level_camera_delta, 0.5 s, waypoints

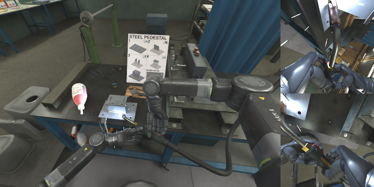R 54 499 247, -19 56 -81, 52 75 40, 31, tips 13 24 124, 20 69 126, 4 70 125, -14 70 122, -29 63 109. L 19 516 280, 84 -54 1, -50 -78 -37, 37, tips 15 -15 124, 25 -66 125, 7 -67 124, -10 -43 56, -22 -42 51. Base. Head -8 42. Camera 610, 0 70 71, 100 0 0

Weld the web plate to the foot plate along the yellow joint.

R496498501500501500485t507542482i499473490m501484494r501493499l500499500 L498501500501501500486t505453483i496522492m498520491r500500500l500500500 B500500500 E500498
